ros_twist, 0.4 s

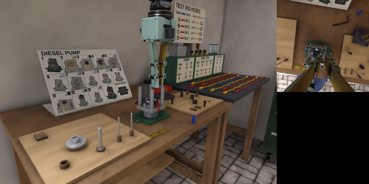R 605 -98 138, 0 0 -100, 3 -100 0, 15. Camera 141 435 283, 71 -65 -26, -68 -74 1

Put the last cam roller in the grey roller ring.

twist: {linear: {x: -0.007, y: -0.001, z: -0.006}, angular: {x: 0.00, y: 0.00, z: 0.00}}
gripper: {position: 0.014}
